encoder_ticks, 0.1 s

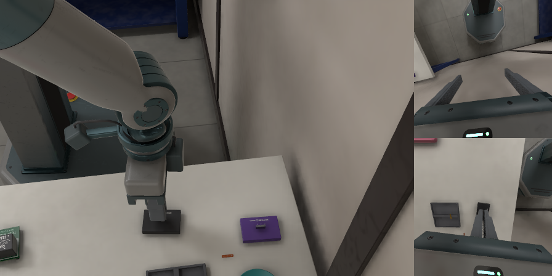R joints -3 108 -48 118 -97 37 -154, 295 -614 38, 0 -1 -100, 4 100 -1, 4. L joints 136 -1 -120 110 132 -54 85, 434 -84 314, 0 0 -100, 0 100 0, 128. Torso joints 745. Camera 360 -995 684, 2 63 -78, 100 -3 0
2018,3281,1497,3385,939,2470,299,4,3590,2033,686,3304,3550,1434,3013,128,745

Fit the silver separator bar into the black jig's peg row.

2015,3274,1505,3380,935,2478,298,5,3590,2033,686,3304,3551,1434,3013,128,745
